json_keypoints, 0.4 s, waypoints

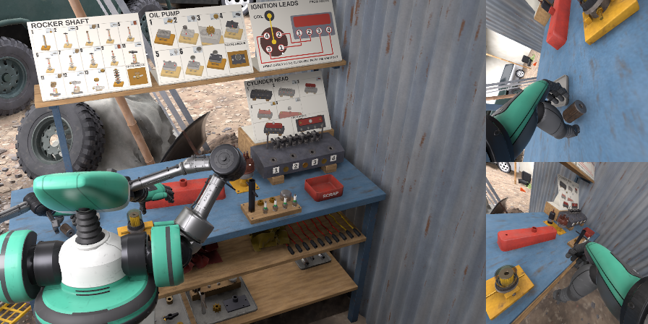R 369 -154 240, 34 0 -94, 58 -79 21, 76, tips 15 1 125, 21 92 125, 4 93 125, -13 92 121, -28 92 108. L 541 205 48, 25 18 -95, -63 78 -1, 63, tips 15 -8 125, 21 -86 125, 4 -86 125, -13 -86 122, -27 -87 110. Base. Camera -976 -265 1186, 85 -13 -51, -15 -99 0
{"right": {"points": [329.1, -154.5, 353.3, 341.6, -116.6, 230.4, 397.3, -192.3, 250.2], "thumb": [14.8, 1.3, 124.6], "index": [20.8, 92.2, 125.1], "middle": [4.2, 92.5, 124.9], "ring": [-12.7, 92.2, 121.4], "little": [-27.7, 92.3, 108.1]}, "left": {"points": [511.3, 182.6, 162.3, 514.9, 237.0, 47.6, 567.2, 172.5, 48.8], "thumb": [14.9, -7.8, 124.5], "index": [21.1, -85.8, 125.3], "middle": [4.0, -85.7, 125.3], "ring": [-12.5, -86.3, 122.0], "little": [-27.4, -87.3, 109.8]}, "base": [0.0, 0.0, 0.000]}

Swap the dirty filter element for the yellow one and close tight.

{"right": {"points": [331.0, -154.3, 353.0, 342.9, -115.9, 230.2, 397.9, -192.4, 249.2], "thumb": [14.6, 1.4, 124.3], "index": [20.6, 92.4, 125.5], "middle": [4.2, 92.8, 124.6], "ring": [-12.9, 93.1, 121.2], "little": [-27.6, 92.8, 107.3]}, "left": {"points": [517.9, 186.7, 137.9, 523.2, 242.7, 24.1, 573.4, 176.4, 24.2], "thumb": [15.4, -7.7, 124.5], "index": [21.1, -85.2, 125.2], "middle": [4.3, -85.4, 125.4], "ring": [-12.5, -86.4, 122.0], "little": [-28.3, -90.8, 108.4]}, "base": [0.4, -0.1, 0.000]}
